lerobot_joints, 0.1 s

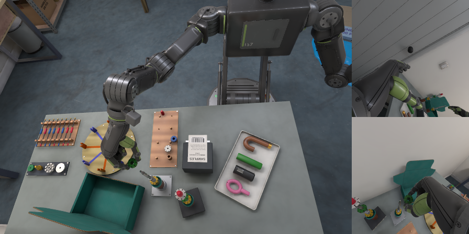R joints 93 33 -32 50 33 -92 50, 673 -408 317, 29 29 -91, 69 -73 -1, 12, tips 15 27 124, 15 64 126, 7 44 64, -10 42 57, -22 41 52. L joints 17 26 56 127 85 -89 76, 380 365 286, 48 -87 8, -88 -47 12, 96, tips 15 12 123, 21 -106 124, 4 -106 125, -13 -107 122, -28 -104 102. Torso joints 270. Base. Camera 798 -166 878, -43 -20 -88, -12 98 -17
{"right_j1.pos": 92.8, "right_j2.pos": 32.9, "right_j3.pos": -31.7, "right_j4.pos": 50.2, "right_j5.pos": 32.8, "right_j6.pos": -92.0, "right_j7.pos": 49.6, "right_grip.pos": 13, "right_thumb_x.pos": 15.3, "right_thumb_y.pos": 27.0, "right_thumb_z.pos": 124.2, "right_index_x.pos": 15.2, "right_index_y.pos": 64.3, "right_index_z.pos": 125.5, "right_middle_x.pos": 6.8, "right_middle_y.pos": 44.3, "right_middle_z.pos": 64.3, "right_ring_x.pos": -9.8, "right_ring_y.pos": 42.2, "right_ring_z.pos": 57.3, "right_little_x.pos": -21.9, "right_little_y.pos": 41.3, "right_little_z.pos": 52.4, "left_j1.pos": 16.7, "left_j2.pos": 25.9, "left_j3.pos": 56.3, "left_j4.pos": 127.5, "left_j5.pos": 84.7, "left_j6.pos": -88.6, "left_j7.pos": 76.1, "left_grip.pos": 100, "left_thumb_x.pos": 15.0, "left_thumb_y.pos": 12.0, "left_thumb_z.pos": 123.1, "left_index_x.pos": 21.1, "left_index_y.pos": -105.6, "left_index_z.pos": 124.2, "left_middle_x.pos": 4.0, "left_middle_y.pos": -106.2, "left_middle_z.pos": 125.3, "left_ring_x.pos": -12.6, "left_ring_y.pos": -106.9, "left_ring_z.pos": 121.5, "left_little_x.pos": -28.2, "left_little_y.pos": -104.4, "left_little_z.pos": 102.2, "t1.pos": 270.3, "forward.pos": 0.0, "left.pos": 0.0, "turn_left.pos": 0.0}

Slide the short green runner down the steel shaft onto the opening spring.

{"right_j1.pos": 93.0, "right_j2.pos": 32.4, "right_j3.pos": -32.0, "right_j4.pos": 49.7, "right_j5.pos": 32.4, "right_j6.pos": -91.8, "right_j7.pos": 50.0, "right_grip.pos": 0, "right_thumb_x.pos": 16.0, "right_thumb_y.pos": 34.9, "right_thumb_z.pos": 122.7, "right_index_x.pos": 16.2, "right_index_y.pos": 56.4, "right_index_z.pos": 123.6, "right_middle_x.pos": 6.8, "right_middle_y.pos": 44.4, "right_middle_z.pos": 64.3, "right_ring_x.pos": -9.9, "right_ring_y.pos": 42.3, "right_ring_z.pos": 57.2, "right_little_x.pos": -21.4, "right_little_y.pos": 40.5, "right_little_z.pos": 52.1, "left_j1.pos": 16.7, "left_j2.pos": 25.9, "left_j3.pos": 56.3, "left_j4.pos": 127.5, "left_j5.pos": 84.7, "left_j6.pos": -88.6, "left_j7.pos": 76.1, "left_grip.pos": 100, "left_thumb_x.pos": 15.0, "left_thumb_y.pos": 11.9, "left_thumb_z.pos": 123.1, "left_index_x.pos": 21.1, "left_index_y.pos": -105.6, "left_index_z.pos": 124.2, "left_middle_x.pos": 4.0, "left_middle_y.pos": -106.2, "left_middle_z.pos": 125.3, "left_ring_x.pos": -12.6, "left_ring_y.pos": -106.9, "left_ring_z.pos": 121.5, "left_little_x.pos": -28.2, "left_little_y.pos": -104.4, "left_little_z.pos": 102.2, "t1.pos": 270.3, "forward.pos": 0.0, "left.pos": 0.0, "turn_left.pos": 0.0}
